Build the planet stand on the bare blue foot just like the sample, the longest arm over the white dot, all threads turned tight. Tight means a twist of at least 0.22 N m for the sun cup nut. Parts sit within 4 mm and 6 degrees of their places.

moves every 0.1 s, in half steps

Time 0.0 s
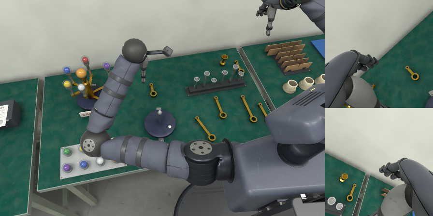C557 R601649446500600500493500600096t515488623i521606624m504606625r487607622l472604602e666641391 L481671406500600500507500400096t515512623i521394624m504394625r487393622l472396602e447671327

hold
B495500497
B483500489
B468501478
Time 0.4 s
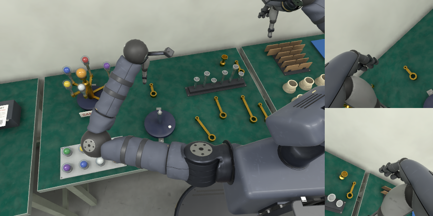C557 R604650443500600499495501600096t515488623i521606624m504606625r487607622l472604602e667641387 L483672404500600499505499400096t515512623i521394624m504394625r487393622l472396602e448671326

R504494487 L503494489 B456501469
L505492488 B448502465
R503496492 B446502464
B450502467
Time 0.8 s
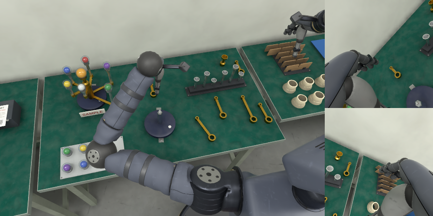C557 R621649414500600500506500600096t515488623i521606624m504606625r487607622l472604602e677641356 L497671390500600500494500400096t515512623i521394624m504394625r487393622l472396602e452671319

B459501474
B472501482
R497502508 B488500493
L499504507 B497500505
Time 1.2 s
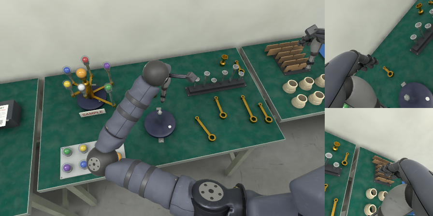C557 R627648402500600501511499599096t515488623i521606624m504606625r487607622l472604602e681641337 L502671383500600500489500401096t515512623i521394624m504394625r487393622l472396602e455671313

B498500517
B495500528
R495496491 L495496491 B491500540
B489500551
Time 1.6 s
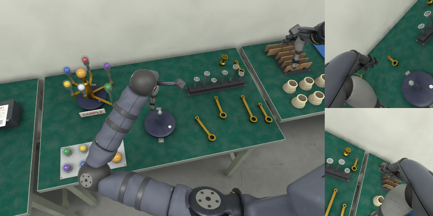C557 R615650405500600500503500600096t515488623i521606624m504606625r487607622l472604602e674641343 L491672376500600500497500400096t515512623i521394624m504394625r487393622l472396602e450670300

R497498495 B487499560
R496500502 L498502501 B486499566
B484499571
R499498498 B484499574
